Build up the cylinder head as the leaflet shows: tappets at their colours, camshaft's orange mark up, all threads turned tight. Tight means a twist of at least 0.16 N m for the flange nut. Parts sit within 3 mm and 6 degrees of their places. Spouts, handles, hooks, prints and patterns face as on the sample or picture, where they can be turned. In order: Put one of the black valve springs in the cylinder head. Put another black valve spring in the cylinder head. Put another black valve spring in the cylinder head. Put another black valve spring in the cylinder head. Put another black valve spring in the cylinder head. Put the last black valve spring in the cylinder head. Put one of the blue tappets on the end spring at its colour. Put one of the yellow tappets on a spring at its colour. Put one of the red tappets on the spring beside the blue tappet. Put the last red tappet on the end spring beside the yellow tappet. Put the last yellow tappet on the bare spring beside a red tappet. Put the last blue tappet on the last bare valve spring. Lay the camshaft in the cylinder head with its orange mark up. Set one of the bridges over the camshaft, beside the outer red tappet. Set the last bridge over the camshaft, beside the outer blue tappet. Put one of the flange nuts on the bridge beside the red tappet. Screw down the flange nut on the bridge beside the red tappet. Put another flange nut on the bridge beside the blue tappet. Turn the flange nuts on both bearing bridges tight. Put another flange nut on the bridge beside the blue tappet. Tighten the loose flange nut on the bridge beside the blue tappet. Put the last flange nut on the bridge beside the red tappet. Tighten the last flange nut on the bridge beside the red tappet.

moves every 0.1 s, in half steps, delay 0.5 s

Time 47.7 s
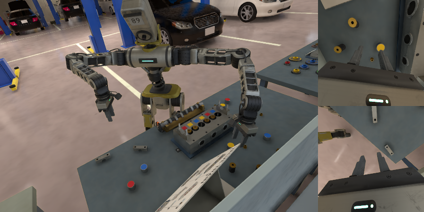C535 R417638430500600500494500400035e370574484 L572668392484599495471500596046e591592463

L517506469498464502500
L519506469498464502500
L519506469496462502500
L519506469496462502500
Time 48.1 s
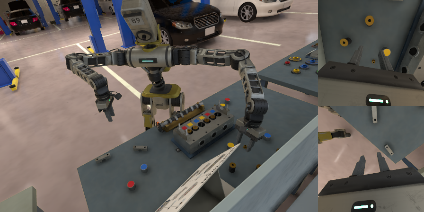C535 R417638430500600500494500400035e370574484 L576669385484598489445500584046e589592459

L517506469496464502500
L519508469498464502500
L519508469498464500500
L519506471498464500500
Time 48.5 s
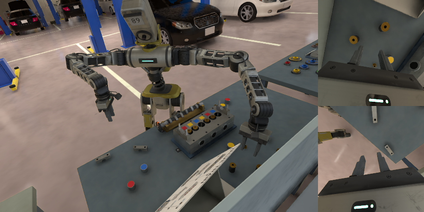C535 R417638430500600500494500400035e370574484 L580670378486598484424500565046e586593455

L517504473496466500500
L513504477496474500500
L509504486498484500500
L504502492500492500500
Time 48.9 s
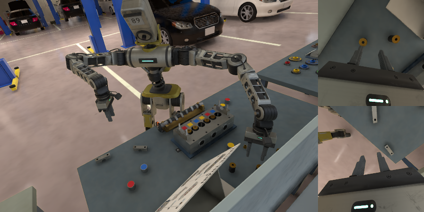C535 R417638430500600500494500400035e370574484 L584672371491597478408500539046e582594451

L502500498500496500500
hold
L502500500
hold
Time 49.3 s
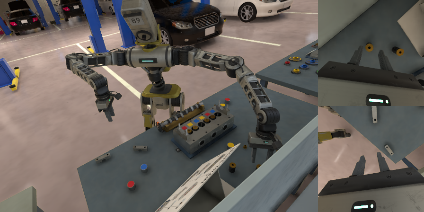C535 R417638430500600500494500400035e370574484 L587673367494597475403500523046e579596448

hold
hold
L500510500
L502522500
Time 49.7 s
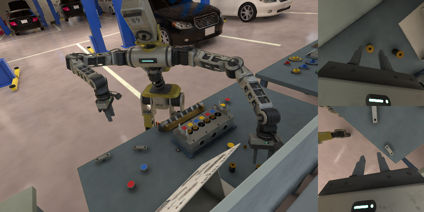C535 R417638430500600500494500400035e370574484 L587673366495597475402500521046e578596447

L502530500
L502534500
L502530500
L500524500
hold
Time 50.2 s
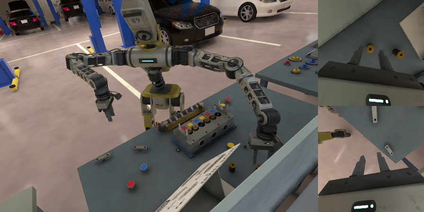C535 R417638430500600500494500400035e370574484 L587675366495597475402500521046e578597447

L500504500
hold
L500500500500500500460
L500500500500500500460
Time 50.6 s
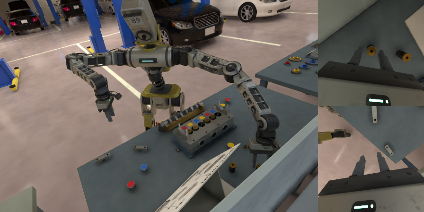C535 R417638430500600500494500400035e370574484 L588681366495597475402500521046e576601445

L500500500500500500460
L502500500500500500490
L500500500500500500490
L500500500500500500490
hold
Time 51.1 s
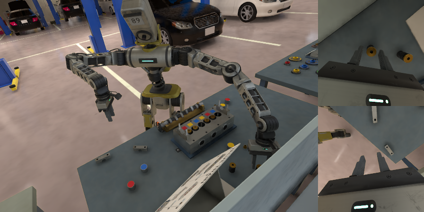C535 R417638430500600500494500400035e370574484 L587682366495597475402500521028e575601445

hold
hold
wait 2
L498486500
L498470502e510472506
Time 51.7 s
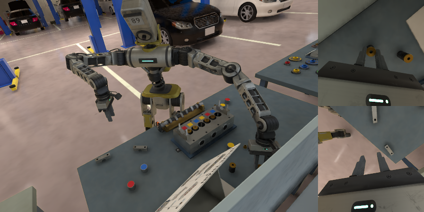C535 R417638430500600500494500400035e370574484 L588682366495597475402500521026e575601445

L497454518500504500500e531458523
L490446537500510500500e552462550
L485452563500516500500
L478462583500522500500
L473468597500526500500
L471468602500528502500
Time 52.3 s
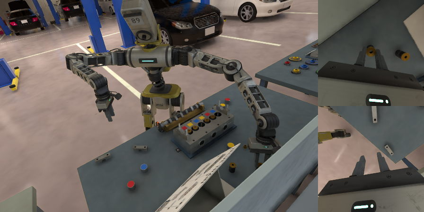C535 R417638430500600500494500400035e370574484 L587676368495597475403500523026e579596448

L471468602502528502500
L471468602502528500500
L473468601502528500500
L473468603502528500500
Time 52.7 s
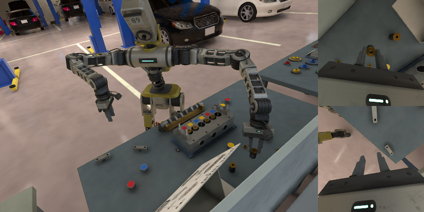C535 R417638430500600500494500400035e370574484 L583667384491597475407501537026e593592467

L473470603502528500500e506534588
L473470603502528500500
L473470603502530502500
L473470603504528502500
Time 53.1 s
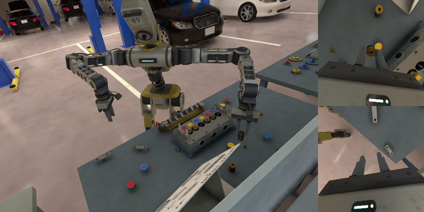C535 R417638430500600500494500400035e370574484 L576660406486596477417501555026e601598488

L473472597502526500500e486518577
L476480589502526500500e483516571
L481506571502520502500e481514559
L486530549504514502500
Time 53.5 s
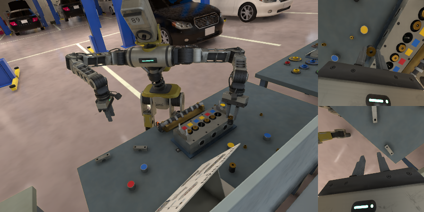C535 R417638430500600500494500400035e370574484 L570653428482596481430501571026e601605508

L493538524502508500500
L498532510
L500518502
hold
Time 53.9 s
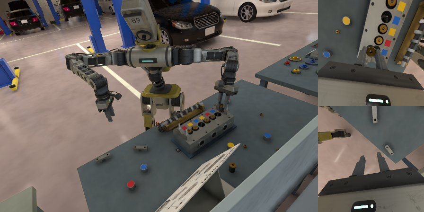C535 R417638430500600500494500400035e370574484 L565650447479597484443501582026e597608524

hold
hold
hold
L500506502
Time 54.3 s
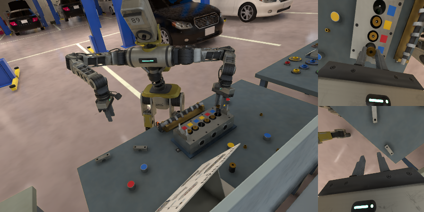C535 R417638430500600500494500400035e370574484 L564657450479597486446500584026e596608527

L500516502500500502500
L500524502
L500530500e498508502
L500532500e498508500
L500530500e498506500
L500526500
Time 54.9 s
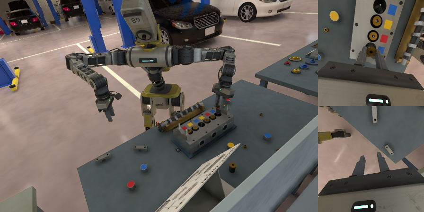C535 R417638430500600500494500400035e370574484 L564658451478597486446500584026e596608528

L500520500
L500510500
hold
hold
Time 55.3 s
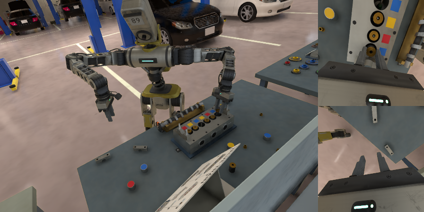C535 R417638430500600500494500400035e370574484 L564665451478597486446500584026e595609528

L500500500500500500510
L500500500500500500508
hold
hold
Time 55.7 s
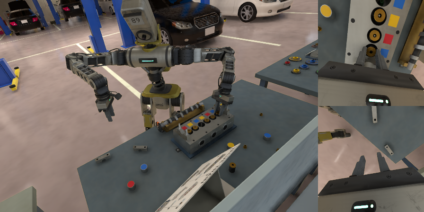C535 R417638430500600500494500400035e370574484 L564668451478597486446500584026e595609528

L500498500
L500486500
L500474498
L500458492500498500500
L499452482502492498511e509500478
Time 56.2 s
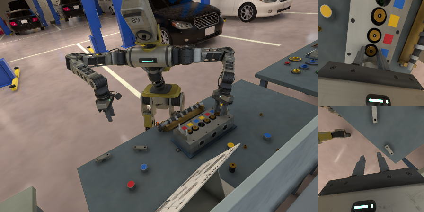C535 R417638430500600500494500400035e370574484 L564668451478597486446500584034e595609528

L498470462502484496500
L497494440504478496500
L496510422504472496500
L496518412506468494500e517480395
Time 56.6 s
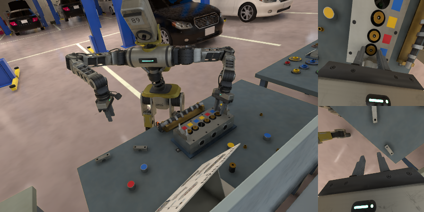C535 R417638430500600500494500400035e370574484 L564662450478597486445500584034e596608527

L496520408506466494500e509476389
L494520406506464494500e501470390
L494520406506464496500
L494518406506464496500
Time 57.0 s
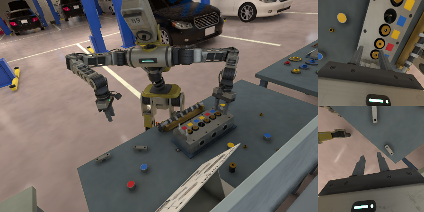C535 R417638430500600500494500400035e370574484 L564659438483598485433500574045e600606513

L496518408508464496500
L496518408508464496500
L494520406508464498500
L492520406508464498500
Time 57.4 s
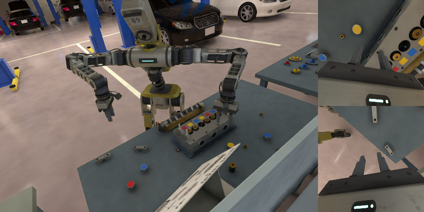C535 R417638430500600500494500400035e370574484 L563664418491599487416500554045e601599488

L492520408508466498500
L492518412508466498500
L494516424506470500500
L497512438504476500500
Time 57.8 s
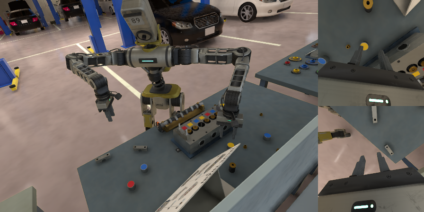C535 R417638430500600500494500400035e370574484 L562668397497600492404499529045e592591464

L498508458502484500500
L499506476502490500500
L500502490
L502500496
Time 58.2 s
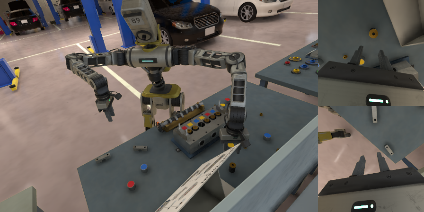C535 R417638430500600500494500400035e370574484 L560672378499600498400499504045e576591445

hold
L500500500
hold
hold
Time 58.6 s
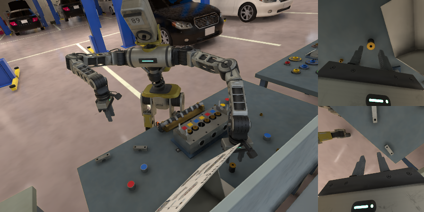C535 R417638430500600500494500400035e370574484 L560673372499600500400499495045e569594440

hold
L500510500
L500522500500500498500
L500530500
L502534500
L500532500
L500524500
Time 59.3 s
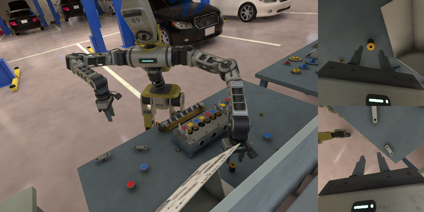C535 R417638430500600500494500400035e370574484 L560673372500600500400500495045e568594440

L500512500
hold
hold
L500500500500500500460
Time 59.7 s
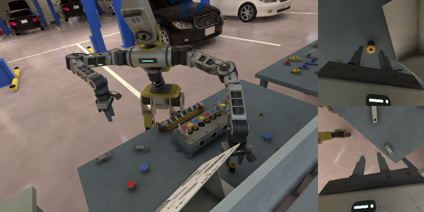C535 R417638430500600500494500400035e370574484 L560680372500600500400500495045e566598438

L500500500500500500460
L500500500500500500460
L500500500500500500490
L500500500500500500490
L500500500500500500490
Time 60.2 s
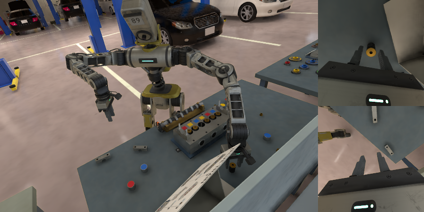C535 R417638430500600500494500400035e370574484 L560682372500600500400500495045e566599438

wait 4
L500486500
L498470504
L493452520
L484440541
L475442565
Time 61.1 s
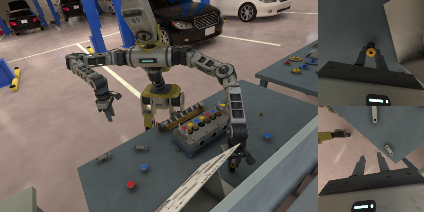C535 R417638430500600500494500400035e370574484 L560682372500600500400500495026e566599438

L468452584
L466458594
L464460594
L464460594
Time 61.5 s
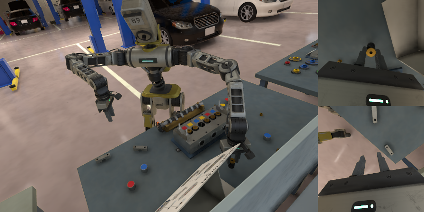C535 R417638430500600500494500400035e370574484 L558673376501600499400501495026e573592443

L464458594
L465458596
L465460596
L466462592
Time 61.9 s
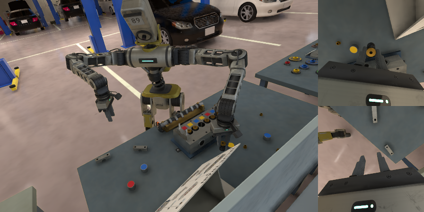C535 R417638430500600500494500400035e370574484 L551663395500600499400500495026e586588456

L468470588
L473496571
L482522551
L489534527
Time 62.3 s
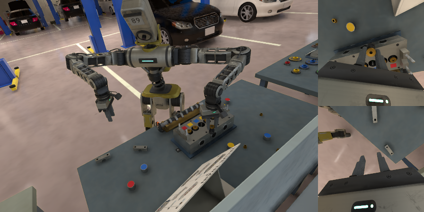C535 R417638430500600500494500400035e370574484 L543654416500600499400500495026e593590467

L496530510
L498518502
L500506500
hold
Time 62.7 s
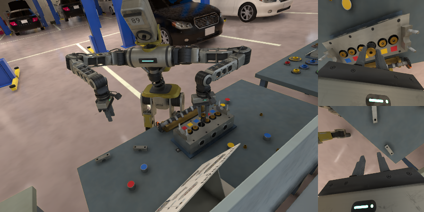C535 R417638430500600500494500400035e370574484 L537653431500600500400500495026e596593473

hold
hold
L500508500
L500516502
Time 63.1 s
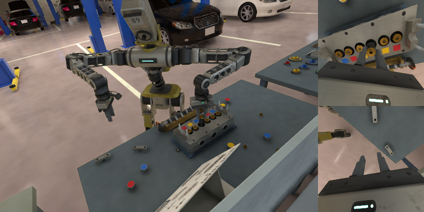C535 R417638430500600500494500400035e370574484 L537657433500600500400500495026e596593472

L500524502
L500530500
L500534500
L500532500
L500526500
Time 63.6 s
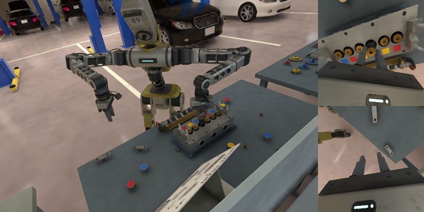C535 R417638430500600500494500400035e370574484 L537659433500600500400500495026e596593472

L500520500
hold
L500502500
hold
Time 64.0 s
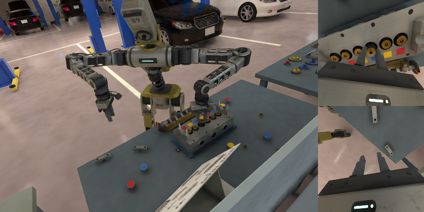C535 R417638430500600500494500400035e370574484 L537666433500600500400500495026e595593471

hold
L500500500500500500510
L500500500500500500509
hold
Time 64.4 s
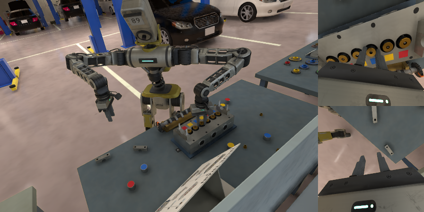C535 R417638430500600500494500400035e370574484 L537668433500600500400500495026e595594470

hold
L500492500
L500482500
L506466498
L516452497498502500500
L538456492496504500519
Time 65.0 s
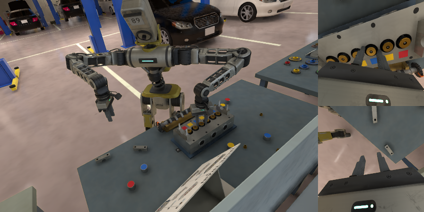C535 R417638430500600500494500400035e370574484 L537668433500600500400500495035e595594470

L563478485494506500500
L583500480492508498500
L597510477492508498500e515526569
L601510477492508500500e511528568
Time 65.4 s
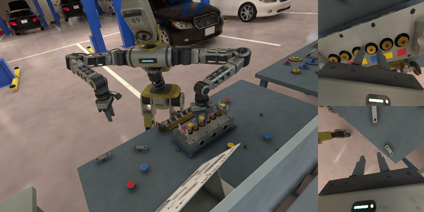C535 R417638430500600500494500400035e370574484 L537663432500600500400500495035e596594473

L603512477490510500500e505526558
L603512477490510498500e504516552
L601512477490510498500e500514536
L601510475490510500500e499512528
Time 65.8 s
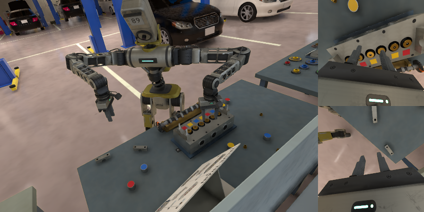C535 R417638430500600500494500400035e370574484 L552659429500600495400500500054e601598488

L601510475490508500500e499510516
L601512477492508500500e498510510
L601510477490510500500
L601512475490510500500
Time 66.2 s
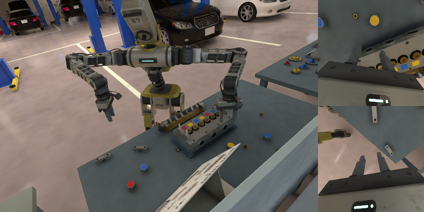C535 R417638430500600500494500400035e370574484 L575662424499599488400500507054e601603499

L599516477490510500500
L585526480492508500500e499502478
L561544485494506500500e499504472
L537550488e497500476
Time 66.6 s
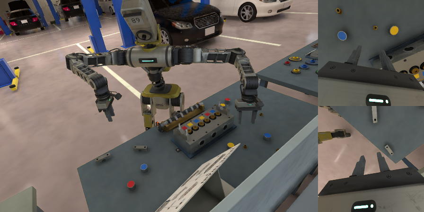C535 R417638430500600500494500400035e370574484 L597664419497598482401500514054e601604501

L518540495
L504524498
L500510500
hold
